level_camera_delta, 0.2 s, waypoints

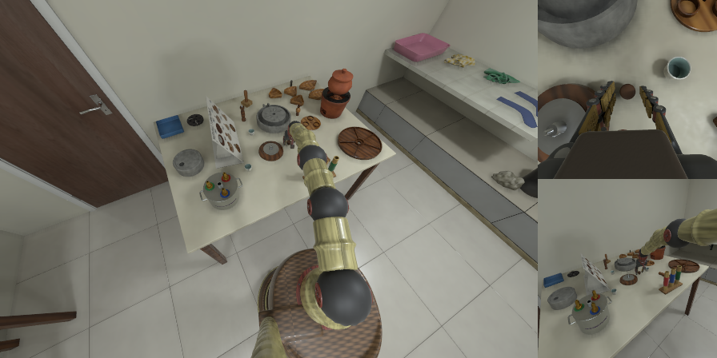R 147 1007 948, -2 89 46, 100 0 3, 50. Camera 1826, 0 85 53, 100 0 0

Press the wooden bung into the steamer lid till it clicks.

R500500500500500500460
